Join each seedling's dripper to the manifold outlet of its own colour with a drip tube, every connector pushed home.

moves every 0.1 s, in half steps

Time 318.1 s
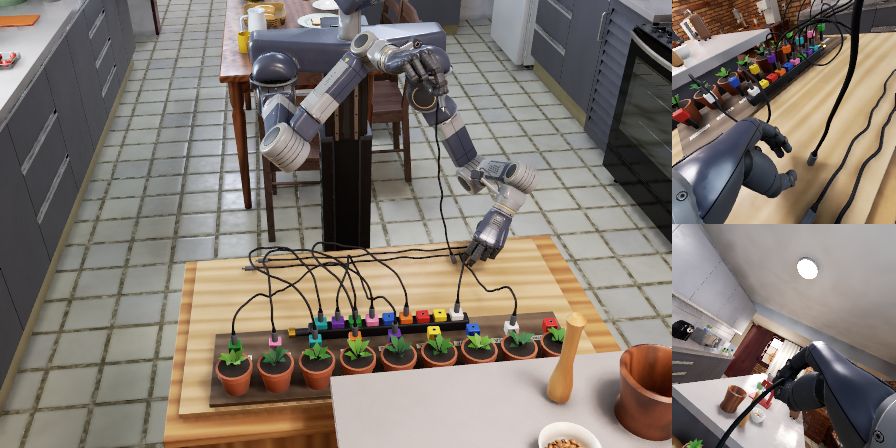C535 R554650589549557434524418448000t515539625i524550625m507556626r490541559l478540554e468692608 L584769601468594514539499592025t515473624i524433625m506433625r490460566l479461559e600757684

L492494504486502467500
L493492503486502467500
L493494503490502472500
L494496501494502481500
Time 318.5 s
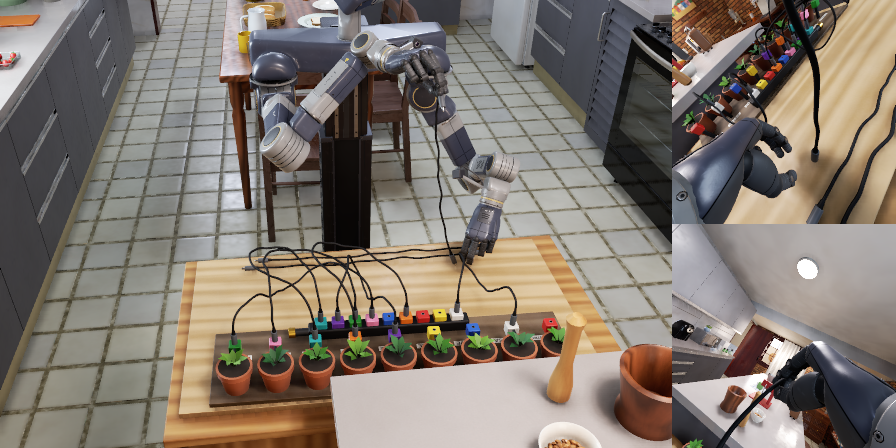C535 R554650589549557434524418448000t515539625i524550625m507556626r490541559l478540554e468692608 L584768601493600505540498592025t515473624i524433625m506433625r490460566l478461559e599758686

L496496502495502489500
L496498502
hold
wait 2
L499498502
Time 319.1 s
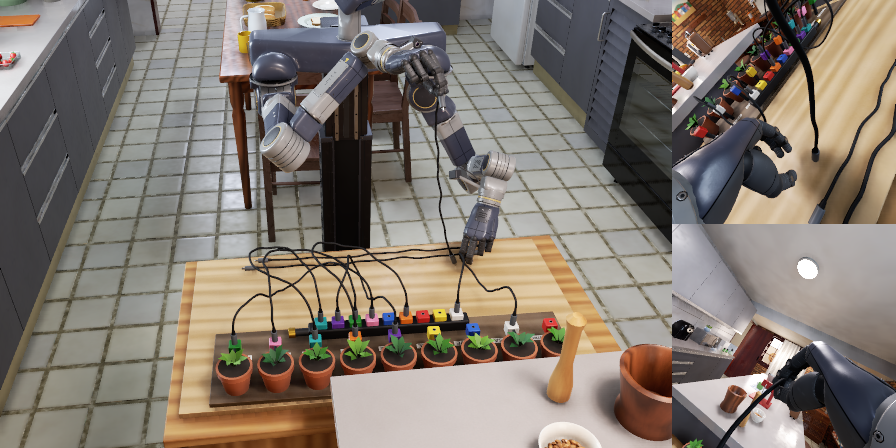C535 R554650589549557434524418448000t515539625i524550625m507556626r490541559l478540554e468692608 L584768601496600504541498591025t515473624i524433625m506433625r490460566l478461559e599758686

hold
R495498504 L501498503
hold
L499498502
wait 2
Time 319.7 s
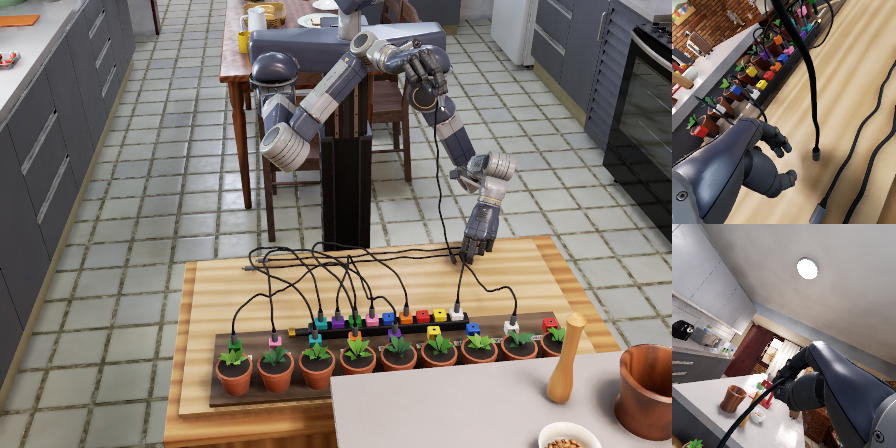C535 R554650589549557434524418448000t515539625i524550625m507556626r490541559l478540554e468692608 L584768601496600504541498591025t515473624i524433625m506433625r490460566l478461559e599758686

L492498504498504499500
L483498508497510498500
L472498512496518495500
L467498514496524495500
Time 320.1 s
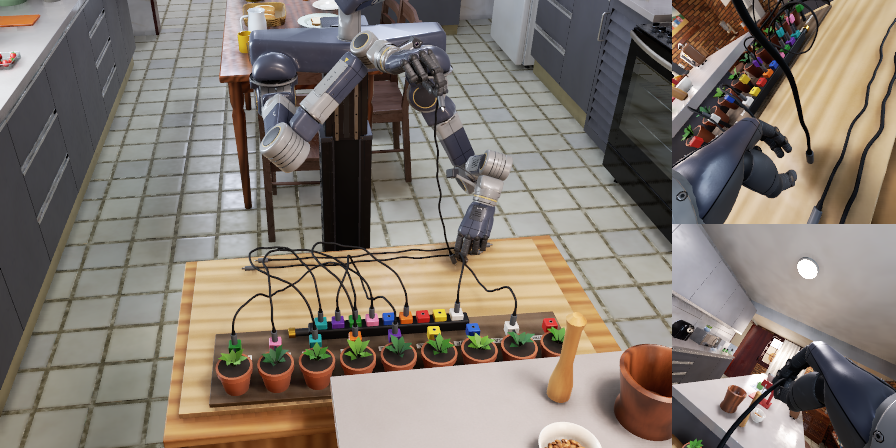C535 R554650589549557434524418448000t515539625i524550625m507556626r490541559l478540554e468692608 L580768603499600502549499587025t515473624i524433625m506433625r490460566l478461559e598759687

L470498511495520497500
L480498508496514499500
L491498506
L495498504500502500500
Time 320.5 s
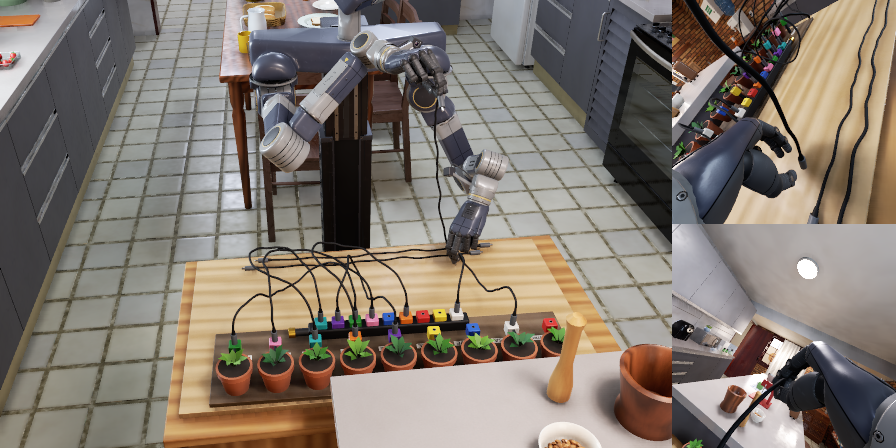C535 R554650589549557434524418448000t515539625i524550625m507556626r490541559l478540554e468692608 L577768604500600500557500582025t515473624i524433625m506433625r490460566l478461559e597759687

hold
hold
L495500504
L491502506502500501500t501499500i500501500m500501500
L486504510503498502500t501500500
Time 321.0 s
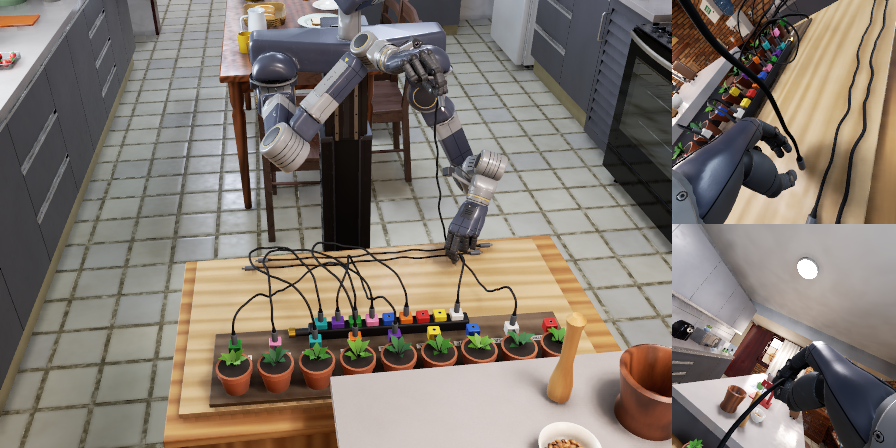C535 R554650589549557434524418448000t515539625i524550625m507556626r490541559l478540554e468692608 L576768604499600501557500582025t515473624i524433625m506433625r490460566l478461559e597759687

L482506512505498503500
L480504511t500495499i500502499m500503499r500500499l500500499
L483504510501500503500t500499500i500501500m500501500r501500500l501500500
L487502508t500497500i500502500m500502500r500500499
